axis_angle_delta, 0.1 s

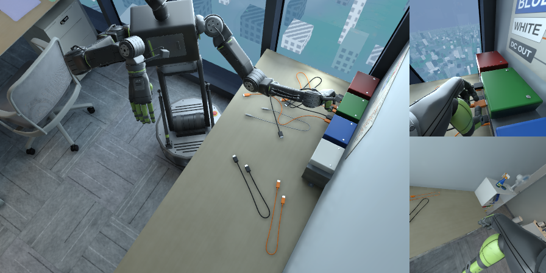R 500 -51 525, 0 0 -100, 100 0 0, 96, tips 15 -12 123, 21 106 124, 4 106 125, -13 107 122, -28 104 102. L 388 735 151, 23 44 -87, 88 -48 -1, 4, tips 16 -33 107, 18 -59 110, 6 -45 63, -10 -43 56, -22 -42 51. Base. Camera 1150 161 1526, -45 -3 -89, 10 99 -8

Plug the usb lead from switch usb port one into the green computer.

right position: 0.1 0.0 0.0; rotation: -0.59 0.81 0.00 0.1
left position: 0.6 0.7 0.0; rotation: 0.30 -0.16 0.94 1.5; gripper: 0.0; thumb: 0.6 -2.4 -1.7; index: 0.6 2.6 -2.0; middle: 0.0 0.0 0.0; ring: 0.1 0.1 0.0; little: 0.0 0.0 0.0
base: 0.0 0.0 0.0
